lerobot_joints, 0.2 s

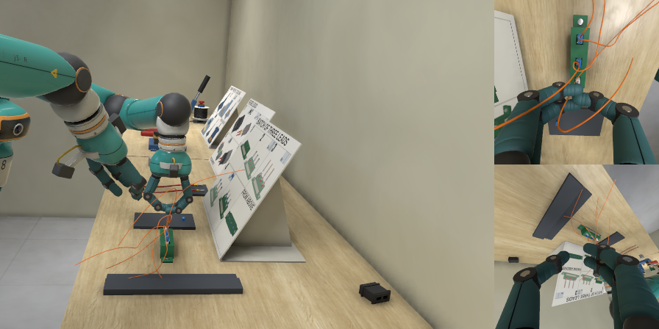R joints 51 100 -35 139 91 -43 -70, 395 -200 195, 37 49 -79, -68 72 14, 20, tips 0 -19 146, 12 18 146, -12 18 147. L joints 78 30 -53 92 67 -102 68, 478 36 71, 0 0 -100, -100 1 0, 0, tips 0 3 128, 12 0 130, -12 0 130. Torso joints 451. Base. Camera 421 -1020 435, 21 95 -22, 98 -19 9
{"right_j1.pos": 51.2, "right_j2.pos": 99.6, "right_j3.pos": -35.4, "right_j4.pos": 139.5, "right_j5.pos": 90.7, "right_j6.pos": -43.2, "right_j7.pos": -70.1, "right_grip.pos": 16, "right_thumb_x.pos": 0.0, "right_thumb_y.pos": -19.0, "right_thumb_z.pos": 145.6, "right_index_x.pos": 11.5, "right_index_y.pos": 17.7, "right_index_z.pos": 146.3, "right_middle_x.pos": -11.5, "right_middle_y.pos": 18.0, "right_middle_z.pos": 146.7, "left_j1.pos": 77.9, "left_j2.pos": 30.1, "left_j3.pos": -53.2, "left_j4.pos": 91.5, "left_j5.pos": 66.9, "left_j6.pos": -102.3, "left_j7.pos": 68.4, "left_grip.pos": 0, "left_thumb_x.pos": 0.0, "left_thumb_y.pos": 2.9, "left_thumb_z.pos": 128.2, "left_index_x.pos": 11.5, "left_index_y.pos": 0.0, "left_index_z.pos": 129.8, "left_middle_x.pos": -11.5, "left_middle_y.pos": 0.0, "left_middle_z.pos": 129.8, "t1.pos": 450.6, "forward.pos": 0.0, "left.pos": 0.0, "turn_left.pos": 0.0}

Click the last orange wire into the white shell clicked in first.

{"right_j1.pos": 51.2, "right_j2.pos": 99.6, "right_j3.pos": -35.4, "right_j4.pos": 139.5, "right_j5.pos": 90.7, "right_j6.pos": -43.2, "right_j7.pos": -70.1, "right_grip.pos": 16, "right_thumb_x.pos": 0.0, "right_thumb_y.pos": -19.6, "right_thumb_z.pos": 145.5, "right_index_x.pos": 11.5, "right_index_y.pos": 18.5, "right_index_z.pos": 147.1, "right_middle_x.pos": -11.5, "right_middle_y.pos": 18.1, "right_middle_z.pos": 147.1, "left_j1.pos": 78.0, "left_j2.pos": 29.9, "left_j3.pos": -53.2, "left_j4.pos": 91.1, "left_j5.pos": 66.9, "left_j6.pos": -102.2, "left_j7.pos": 68.2, "left_grip.pos": 0, "left_thumb_x.pos": 0.0, "left_thumb_y.pos": -9.0, "left_thumb_z.pos": 118.9, "left_index_x.pos": 11.5, "left_index_y.pos": 10.3, "left_index_z.pos": 122.9, "left_middle_x.pos": -11.5, "left_middle_y.pos": 10.4, "left_middle_z.pos": 122.8, "t1.pos": 450.6, "forward.pos": 0.2, "left.pos": 0.0, "turn_left.pos": 0.0}
